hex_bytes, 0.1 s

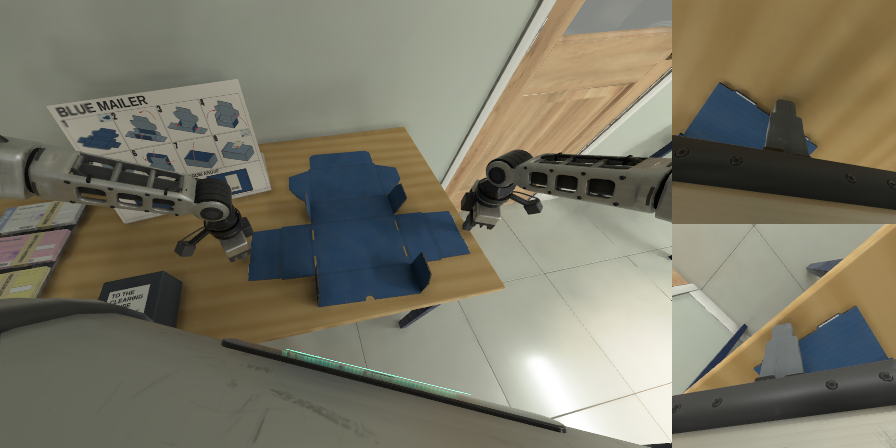R 364 515 341, 10 100 2, -28 4 -96, 0. L -241 515 255, -10 99 -1, -55 -4 84, 0. Base. Head 12 56. Camera 535, 0 83 56, 100 0 0

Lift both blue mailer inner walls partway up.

800800800800800800FFF800800800800800800FFF800800800800800
